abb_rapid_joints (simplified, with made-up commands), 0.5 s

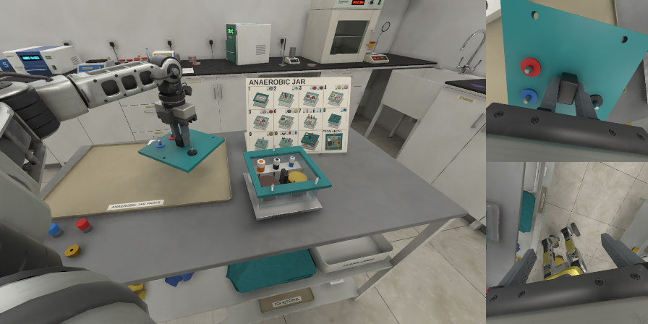R joints 140 57 -101 108 -53 110 -107, 331 -249 360, 0 0 -100, -29 -96 0, 110. L joints 96 70 -92 80 -89 94 13, 455 467 140, -1 1 -100, 5 -100 -1, 26. Torso joints 417. Base. Camera 115 44 452, 68 39 -62, 50 -86 0
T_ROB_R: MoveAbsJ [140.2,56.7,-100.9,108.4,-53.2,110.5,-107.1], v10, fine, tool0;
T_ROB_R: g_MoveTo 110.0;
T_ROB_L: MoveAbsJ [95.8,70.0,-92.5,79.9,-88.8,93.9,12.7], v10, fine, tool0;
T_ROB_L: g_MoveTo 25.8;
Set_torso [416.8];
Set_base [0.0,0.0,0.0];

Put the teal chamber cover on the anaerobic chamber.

T_ROB_R: MoveAbsJ [140.3,56.8,-100.9,108.5,-53.2,110.4,-107.1], v10, fine, tool0;
T_ROB_L: MoveAbsJ [96.5,64.4,-90.1,84.1,-88.0,96.4,-6.5], v150, fine, tool0;
T_ROB_L: g_MoveTo 15.7;
